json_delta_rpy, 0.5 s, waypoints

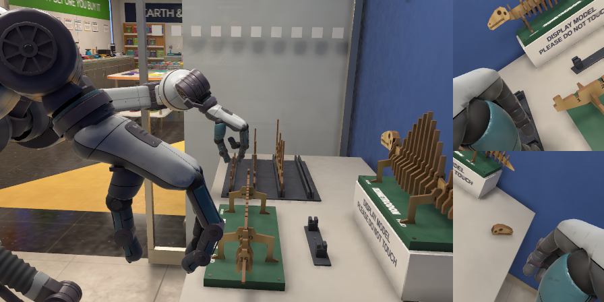R 651 -519 249, 0 -1 -100, 100 0 0, 50, tips 22 23 153, 30 93 155, 6 94 154. L 699 209 145, 6 -1 -100, -100 1 -6, 5, tips 21 -40 153, 24 -76 155, 9 -54 93. Base. Camera 754 -917 489, -6 96 -28, 100 7 1

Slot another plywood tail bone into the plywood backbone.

{"right": {"position": {"x": 0.2, "y": -0.1, "z": 0.0}, "thumb": {"thumb_x": 0.2, "thumb_y": -0.1, "thumb_z": 0.0}, "index": {"index_x": 0.0, "index_y": 0.1, "index_z": 0.0}, "middle": {"middle_x": 0.0, "middle_y": 0.1, "middle_z": 0.0}}, "left": {"position": {"x": -8.9, "y": 80.9, "z": -44.6}, "rotation": {"roll": 0.9, "pitch": 0.1, "yaw": 12.7}, "grip": 0.03, "thumb": {"thumb_x": -0.2, "thumb_y": 0.2, "thumb_z": 0.0}, "index": {"index_x": -0.1, "index_y": -0.2, "index_z": -0.4}, "middle": {"middle_x": 0.0, "middle_y": 0.2, "middle_z": -0.5}}, "base": {"forward": 0.2, "left": -0.1, "turn_left": 0.0}}
